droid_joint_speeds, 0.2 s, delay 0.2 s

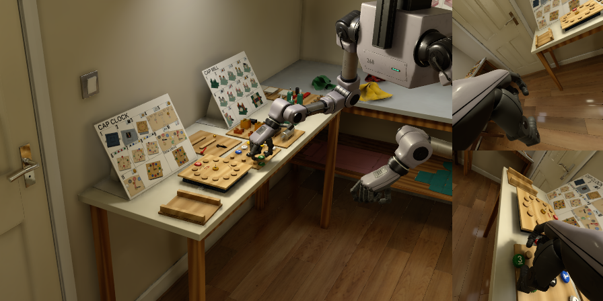R joints -22 16 114 9 -54 9, 360 -339 31, 0 0 -100, 100 -2 0, 22, tips 15 21 109, 23 72 110, 5 44 74, -11 40 66, -27 37 59. L joints -9 39 126 45 -73 -7, 419 330 173, 0 0 -100, -87 50 0, 28, tips 16 -17 109, 24 -76 110, 5 -43 74, -11 -40 65, -27 -38 59. Torso joints 619. Base. Camera 1546 1363 1037, -47 -78 -42, -86 51 0

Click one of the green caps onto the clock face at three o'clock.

[0.01, -0.01, 0.00, 0.00, 0.00, 0.00, 0.76, 0.000, 0.000, 0.000, 0.000, 0.000, 0.000, 0.000, 0.000, 0.000, 0.000, 0.000, 0.000, 0.000, 0.000, 0.000, 0.01, 0.00, -0.01, 0.00, 0.00, 0.00, 0.71, 0.000, 0.000, 0.000, 0.000, 0.000, 0.000, 0.000, 0.000, 0.000, 0.000, 0.000, 0.000, 0.000, 0.000, 0.000, 0.000, 0.000, 0.000, 0.00]
